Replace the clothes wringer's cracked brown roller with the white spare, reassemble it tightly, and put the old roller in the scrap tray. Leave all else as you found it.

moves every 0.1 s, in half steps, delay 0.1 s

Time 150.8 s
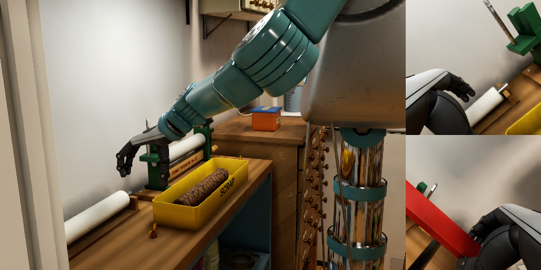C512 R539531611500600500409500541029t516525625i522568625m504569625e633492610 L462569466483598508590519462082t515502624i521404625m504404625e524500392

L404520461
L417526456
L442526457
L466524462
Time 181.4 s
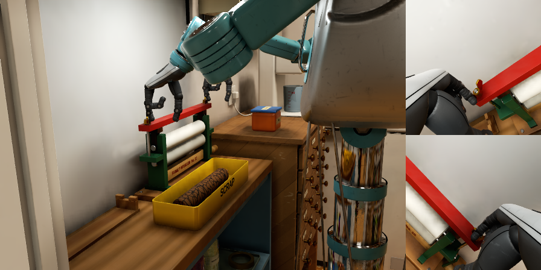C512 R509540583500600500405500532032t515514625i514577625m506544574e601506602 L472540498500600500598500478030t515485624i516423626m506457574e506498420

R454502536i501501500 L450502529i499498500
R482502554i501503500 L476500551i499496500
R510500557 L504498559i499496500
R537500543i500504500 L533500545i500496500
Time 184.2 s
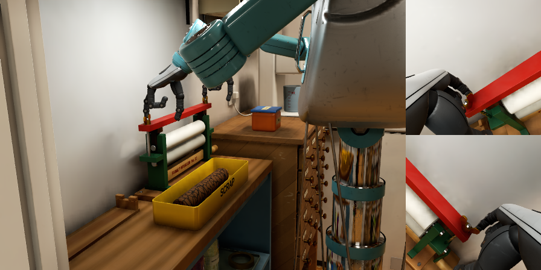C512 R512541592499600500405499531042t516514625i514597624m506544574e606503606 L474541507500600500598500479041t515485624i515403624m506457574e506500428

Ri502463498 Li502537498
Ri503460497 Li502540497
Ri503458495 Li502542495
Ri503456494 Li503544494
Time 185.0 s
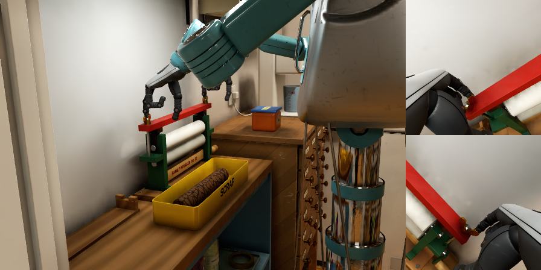C512 R511541592499600500405499531039t516514625i514592625m506544574e606503605 L472541507499600500598501479037t515485624i516409625m506457574e506500428

Li503544491
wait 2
Ri506455492
hold
R528500492t500489500i504464496 L532500494t500511500i503536495
R521500492 L524500497t500512500i503535496
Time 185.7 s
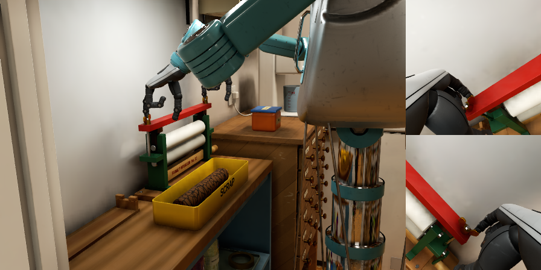C512 R511541592499600501405499531039t515514625i515591625m506544574e606503606 L473541507499600501598501479037t515485624i514409625m506457574e506500428

R510500496 L512498500t500509500
R496498500i502465496 L497498502
R489486502 L492482503i503532496
R494458502 L497448499i503526496
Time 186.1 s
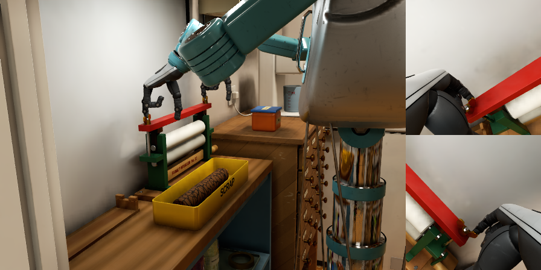C512 R509540593500600500405500531045t515504625i516584626m506544574e603503605 L471540508499600500598501479044t515496624i514417626m506457574e505499429

R511432495i501479496 L515424486500504500500i503520496e481470486
R546430480501504502500i501486498 L543432456501512502500i501507499e490472452
R569448470500508500500i499520503 L556458431500518500500i498478503
R581470467500510500500i498528503 L562476423499520498500i498473503
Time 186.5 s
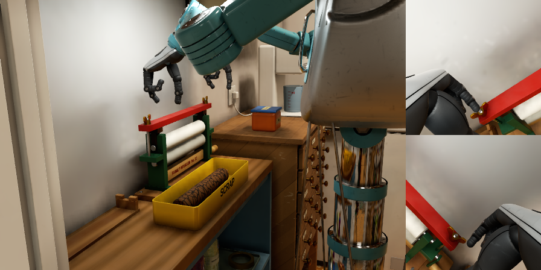C512 R512529592500600500405500533034t515504625i517560622m506544574e602500607 L474528504499600500597501475034t515496624i517439623m506457574e503494425

R583480471500510500500i499524501 L561482425499518498500i499478501
R572486475499510498500 L556486438500516500500
R550490482 L539492456500512500500
R522496490i500502500 L515498479
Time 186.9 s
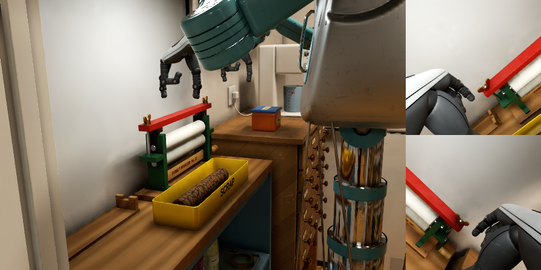C512 R529524586500600500408499539048t515503625i515589625m506544574e613498610 L486524489499600501592501462048t515497624i515411626m506457574e507492407

L501500494
hold
R500500500500500500500
hold
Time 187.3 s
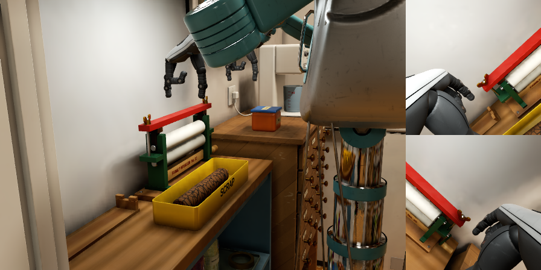C512 R531524585500600500408500540049t516503625i515590625m506544574e614497610 L488524486500600500591500459048t515497624i515410626m506457574e508491404

hold
hold
hold
hold
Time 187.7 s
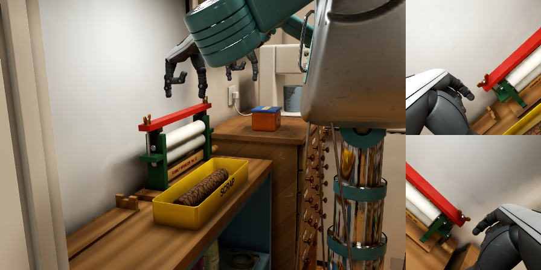C512 R532523584500600500408500540049t516503625i515590625m506544574e614497610 L488524486500600500591500460048t515497624i515410626m506457574e508491404

hold
hold
hold
hold
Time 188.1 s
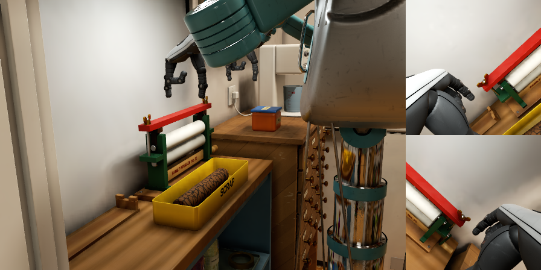C512 R532523584500600500408500540049t516503625i515590625m506544574e614497610 L488524486500600500591500460048t515497624i515410626m506457574e508491404

done
